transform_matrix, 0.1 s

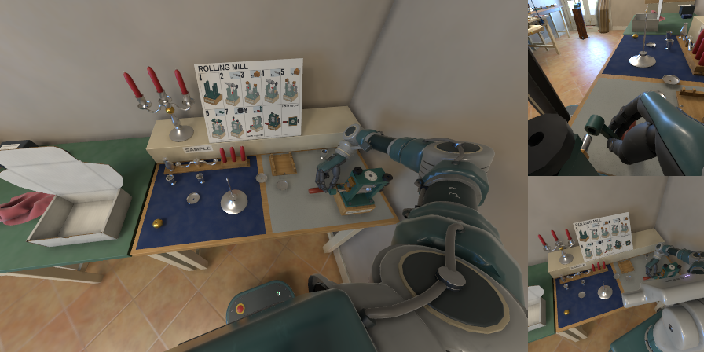R 381 -375 71, -62 15 -77, 26 97 -2, 4, tips 12 36 124, 21 55 125, 5 55 125, -10 43 56, -22 42 51. Camera 122 -29 665, 55 -18 -82, -31 -95 0
matrix: -0.742 0.257 -0.619 0.381 0.209 0.966 0.150 -0.375 0.637 -0.018 -0.771 0.071; gripper: 0.004; thumb: 0.012 0.036 0.124; index: 0.021 0.055 0.125; middle: 0.005 0.055 0.125; ring: -0.010 0.043 0.056; little: -0.022 0.042 0.051

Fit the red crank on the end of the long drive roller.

matrix: -0.739 0.291 -0.607 0.381 0.242 0.956 0.164 -0.376 0.628 -0.026 -0.778 0.072; gripper: 0.000; thumb: 0.018 0.066 0.110; index: 0.020 0.039 0.118; middle: 0.005 0.038 0.115; ring: -0.010 0.042 0.056; little: -0.021 0.041 0.051
